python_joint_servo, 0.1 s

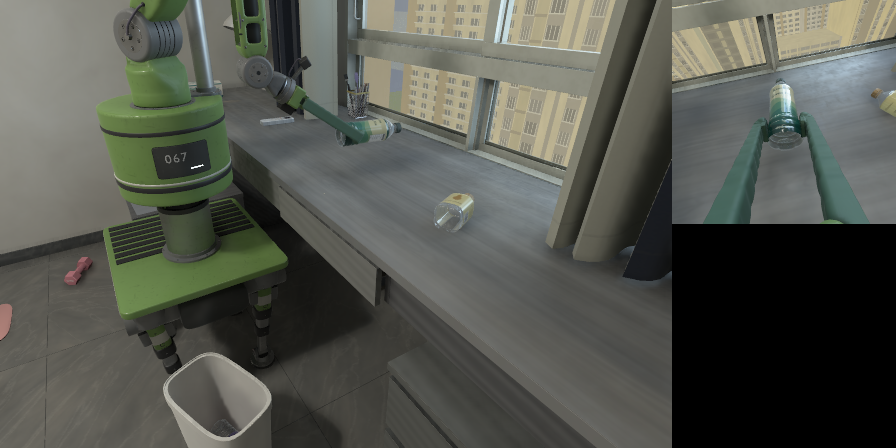R joints -35 36 144 131 55 0, 361 441 940, 9 81 -58, 99 -11 0, 65. Torso joints 12. Camera 1323 -187 1279, -75 45 -49, 52 85 -1
arm.servo_j([-0.608, 0.634, 2.507, 2.294, 0.956, 0.000])
arm.gripper.move(0.065)
torso.move(0.012)

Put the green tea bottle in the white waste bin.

arm.servo_j([-0.599, 0.626, 2.508, 2.286, 0.945, -0.001])
arm.gripper.move(0.055)
